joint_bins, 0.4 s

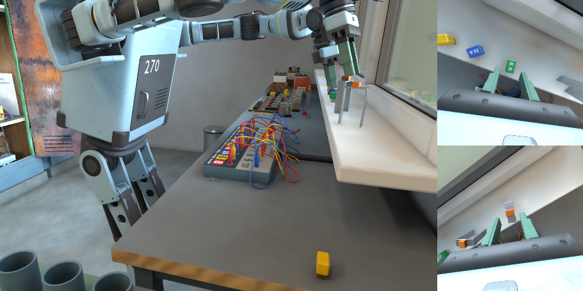R joints 117 17 -96 55 85 -86 57, 664 -181 297, 31 -13 -94, -33 -94 2, 41. L joints 109 15 -92 58 83 -83 53, 653 128 231, 27 4 -96, 15 -99 0, 41. Torso joints 495. Base. Camera 558 -946 347, -25 92 -32, 96 26 2

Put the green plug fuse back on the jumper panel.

128 127 128 126 128 128 127 85 127 127 128 126 128 128 127 86 128 128 128 128
